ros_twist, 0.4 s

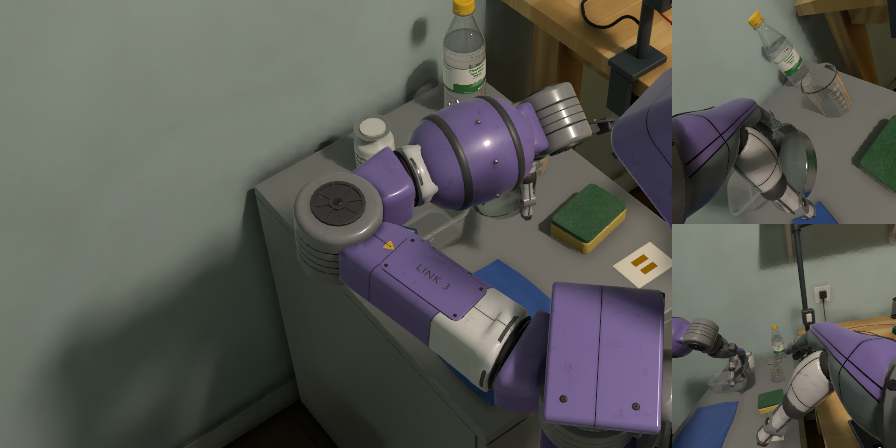R 508 -33 272, -17 74 -65, 86 43 27, 96, tips 15 -12 123, 21 106 124, 4 106 125, -13 107 122. L 564 312 113, -7 9 -99, -82 -58 0, 88, tips 19 12 122, 21 -90 125, 3 -91 126, -13 -119 114. Camera -449 241 1174, 64 19 -74, 18 -98 -10

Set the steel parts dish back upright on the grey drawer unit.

right_twist: {linear: {x: 0.000, y: 0.000, z: 0.000}, angular: {x: 0.00, y: 0.00, z: 0.00}}
right_gripper: {position: 0.096}
right_thumb: {thumb_x: 0.000, thumb_y: 0.000, thumb_z: 0.000}
right_index: {index_x: 0.000, index_y: 0.000, index_z: 0.000}
right_middle: {middle_x: 0.000, middle_y: 0.000, middle_z: 0.000}
right_ring: {ring_x: 0.000, ring_y: 0.000, ring_z: 0.000}
left_twist: {linear: {x: 0.002, y: -0.036, z: -0.094}, angular: {x: 0.57, y: 0.37, z: -0.09}}
left_gripper: {position: 0.074}
left_thumb: {thumb_x: 0.000, thumb_y: 0.000, thumb_z: 0.000}
left_index: {index_x: 0.000, index_y: 0.000, index_z: 0.000}
left_middle: {middle_x: 0.000, middle_y: 0.000, middle_z: 0.000}
left_ring: {ring_x: 0.000, ring_y: 0.000, ring_z: 0.000}
